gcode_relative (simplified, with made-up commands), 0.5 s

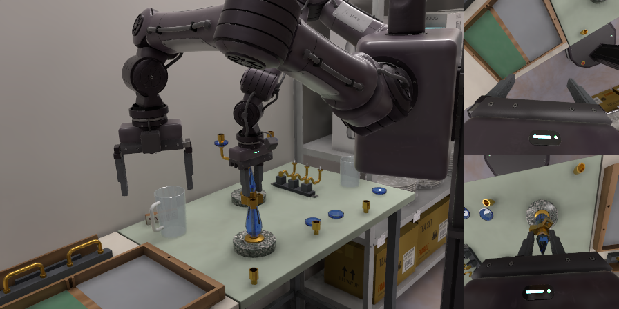R 419 -14 169, 0 0 -100, 41 91 0, 31. L 441 360 317, 0 0 -100, -84 -55 0, 110. Base. Camera -75 1038 638, 44 -85 -30, -89 -44 -6

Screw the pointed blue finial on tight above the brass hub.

T1 G91 G1 X-0.2 Y0.2 Z-0.3 A0.0 B0.0 C-0.5 S17.9
T2 G91 G1 X0.2 Y0.4 Z-0.2
